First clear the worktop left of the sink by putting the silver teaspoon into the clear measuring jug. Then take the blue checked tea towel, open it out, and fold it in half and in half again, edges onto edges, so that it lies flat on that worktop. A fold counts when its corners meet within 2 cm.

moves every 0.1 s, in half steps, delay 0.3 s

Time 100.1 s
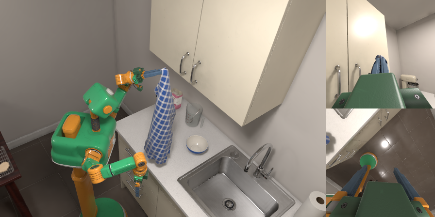C545 R491840451501600500486500401080e442795439 L513722539588457480478500402003e462783586

hold
hold
hold
hold
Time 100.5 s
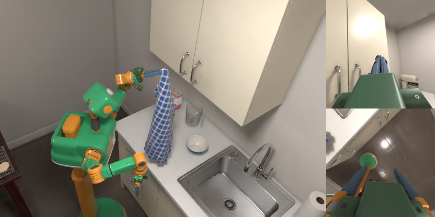C545 R491840451501600500486500401080e442795439 L513722539588457480478500402003e462783586

hold
hold
hold
hold
hold
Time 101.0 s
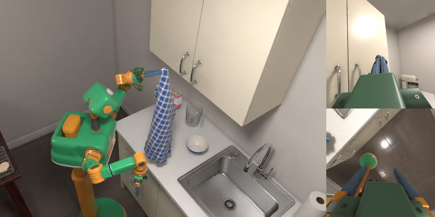C545 R491840451501600500486500401080e442795439 L513722539588457480478500402003e462783586

hold
hold
hold
hold
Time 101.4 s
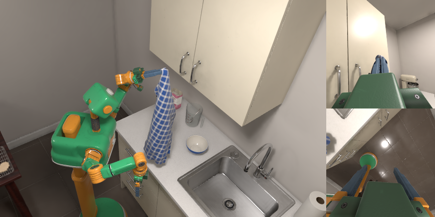C545 R491840451501600500486500401080e442795439 L513722539588457480478500402003e462783586

hold
hold
hold
hold
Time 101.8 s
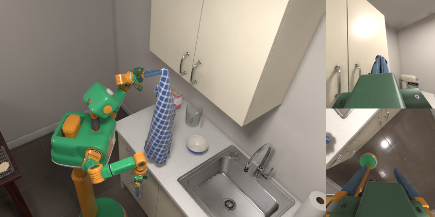C545 R491840451501600500486500401080e442795439 L513722539588457480478500402003e462783586

hold
hold
hold
hold
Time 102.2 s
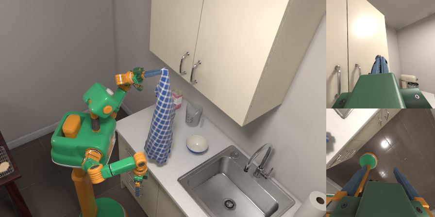C545 R491840451501600500486500401080e442795439 L513722539588457480478500402003e462783586

hold
hold
hold
hold
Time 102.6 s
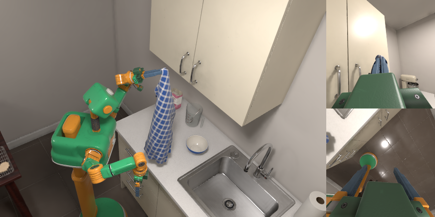C545 R491840451501600500486500401080e442795439 L513722539588457480478500402003e462783586

hold
hold
hold
hold
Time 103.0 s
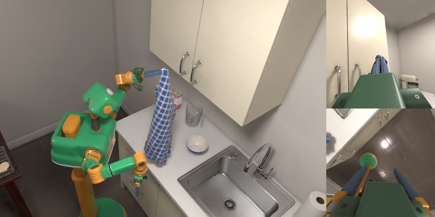C545 R491840451501600500486500401080e442795439 L513722539588457480478500402003e462783586

hold
L492512506500502503500
L486526509503504506500
L479544516506504508500
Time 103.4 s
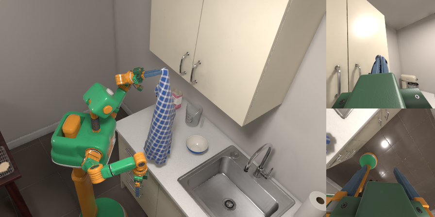C545 R491840451501600500486500401080e442795439 L513722539588457480478500402003e462783586

L475558526507504513500
L469566545507500516500
L468566564506498517500e493532550
L471560581503494514500e490536552
